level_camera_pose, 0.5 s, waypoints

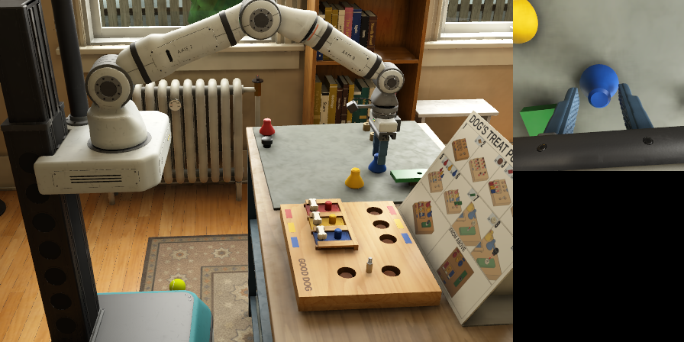R 340 696 1475, -1 100 0, -7 0 100, 44. Base. Camera 751, 0 45 89, 100 0 0
R585674619499600500493500600044 B500500500

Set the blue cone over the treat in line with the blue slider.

R585674619499600500493500600001
